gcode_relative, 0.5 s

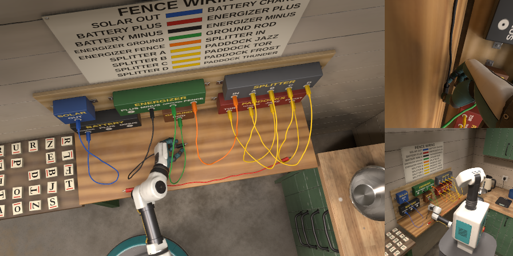R 537 -370 10, 24 -81 -54, 96 27 1, 14, tips 13 26 125, 15 67 125, 7 44 75, -10 40 66, -21 39 59. Base. Camera 244 -340 1293, 26 -8 -96, -29 -96 0

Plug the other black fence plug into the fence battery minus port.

G91 G1 X0.2 Y0.3 Z-0.5 A0.0 B0.0 C0.0 S0.0
M100 (thumb) -0.6 7.0 -0.3
M100 (index) 0.5 -7.8 0.3
